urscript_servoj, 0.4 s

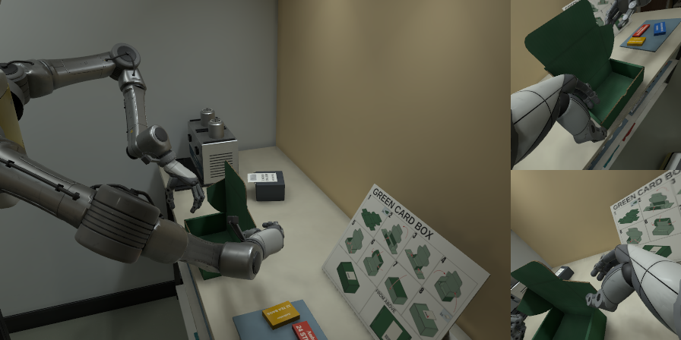R joints 64 63 -103 94 74 23 80, 693 -197 998, -2 91 -40, 100 2 0, 37, tips 14 25 133, 25 77 135, 7 77 135, -11 77 131. L joints 83 52 -118 122 18 -38 108, 534 74 954, -16 -13 -98, -91 41 9, 52, tips 13 -17 134, 25 -85 135, 7 -85 135, -12 -85 132. Torso joints 840. Base. Camera 376 -1119 1651, 29 85 -43, 95 -32 -1
servoj([1.1257, 1.0927, -1.7918, 1.6381, 1.2844, 0.4101, 1.3992]) # right
rq_move(165) # right
set_thumb([0.014, 0.025, 0.133]) # right
set_index([0.025, 0.077, 0.135]) # right
set_middle([0.007, 0.077, 0.135]) # right
set_ring([-0.011, 0.077, 0.131]) # right
servoj([1.4417, 0.9141, -2.0594, 2.1315, 0.3212, -0.6674, 1.8914]) # left
rq_move(128) # left
set_thumb([0.013, -0.017, 0.134]) # left
set_index([0.025, -0.085, 0.135]) # left
set_middle([0.007, -0.085, 0.135]) # left
set_ring([-0.012, -0.085, 0.132]) # left
set_torso([0.840])
set_base([0.000, 0.000, 0.0000])

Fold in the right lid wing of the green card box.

servoj([1.1240, 1.0923, -1.7915, 1.6383, 1.2850, 0.4103, 1.3976]) # right
set_thumb([0.014, 0.024, 0.133]) # right
servoj([1.5948, 0.8087, -2.1783, 2.0666, 0.4436, -0.5088, 1.6590]) # left
rq_move(127) # left
set_base([0.000, 0.000, -0.0002])
